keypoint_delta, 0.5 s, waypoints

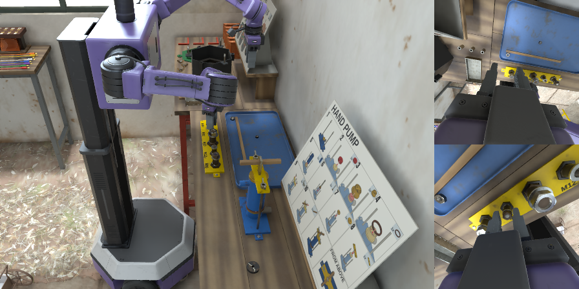R -4 875 1246, 0 100 0, -33 0 -94, 26. L 149 661 1384, 0 100 0, 9 0 -100, 36. Base. Camera 931, 1 62 79, 100 -2 0

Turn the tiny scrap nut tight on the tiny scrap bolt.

R500500500448500483553500517 L500500500501500500501500500 B500500500
